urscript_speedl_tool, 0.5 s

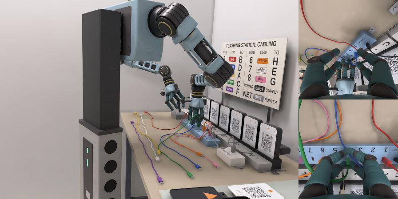R 257 349 1293, 0 100 -1, -20 1 98, 0, tips 19 -3 130, 19 6 132, -19 8 130, -19 -10 131. L 171 294 1411, 33 87 -38, 75 0 66, 38, tips 18 27 131, 19 -27 131, -19 -27 131, -19 27 131. Base. Camera 407, 1 18 98, 100 -3 0

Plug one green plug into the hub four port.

speedl(in_tool([0.000, 0.000, 0.014, 0.00, 0.00, 0.00]), a=5) # right
rq_move(255) # right
set_thumb([0.000, 0.000, 0.000]) # right
set_index([0.000, 0.000, 0.000]) # right
set_middle([0.000, 0.000, 0.000]) # right
set_ring([0.000, 0.000, 0.000]) # right
speedl(in_tool([0.001, 0.000, 0.000, 0.00, 0.00, 0.00]), a=5) # left
rq_move(167) # left
set_thumb([0.000, 0.000, 0.000]) # left
set_index([0.000, 0.000, 0.000]) # left
set_middle([0.000, 0.000, 0.000]) # left
set_ring([0.000, 0.000, 0.000]) # left
set_base([0.000, 0.000, 0.000])
